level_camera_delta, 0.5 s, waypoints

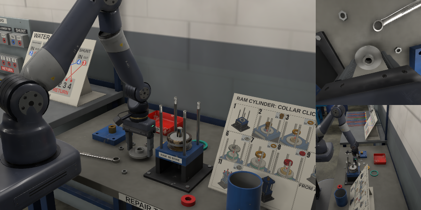R -74 639 1207, 0 100 0, -83 0 56, 78. Base. Camera 665, -1 36 93, 100 2 0

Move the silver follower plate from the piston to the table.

R500511500500500500485 B500500500
